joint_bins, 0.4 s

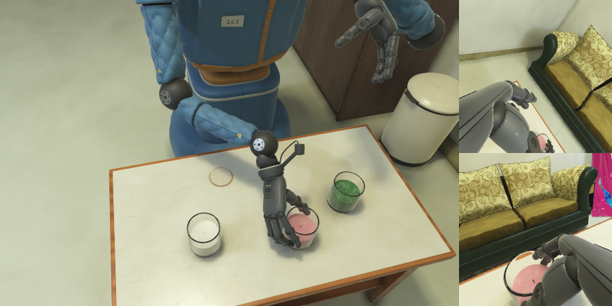R joints 50 3 -44 75 -20 -51 112, 742 -7 511, 47 56 -68, 76 -65 0, 81, tips 16 -1 125, 28 98 126, 6 94 125, -17 95 121. L joints 82 34 -40 144 40 -116 156, 572 135 864, 59 -67 -45, -52 -74 43, 96, tips 17 13 122, 29 -106 123, 6 -107 125, -18 -107 121. Torso joints 79. Camera 1087 -278 1281, -61 16 -77, 23 97 1

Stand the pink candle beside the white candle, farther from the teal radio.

128 128 128 128 128 128 128 152 129 140 125 127 119 126 128 123 127 128 125 128 128 128 128 128 128 128 128 255 128 128 128 128 128 128 128 128 128 128 128 128 128
